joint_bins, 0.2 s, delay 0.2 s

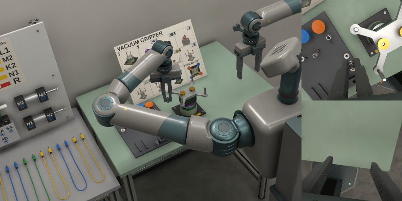R joints 118 32 -96 124 -66 85 -95, 446 -101 179, 0 0 -100, 9 -100 0, 84. L joints 99 54 -82 120 103 -101 -129, 501 274 140, -1 0 -100, -29 -96 0, 13. Torso joints 618. Base. Camera -773 725 1355, 71 -21 -67, -37 -92 -11

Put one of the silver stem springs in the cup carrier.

128 128 128 128 128 128 128 167 133 106 129 110 131 125 133 0 128 128 128 128
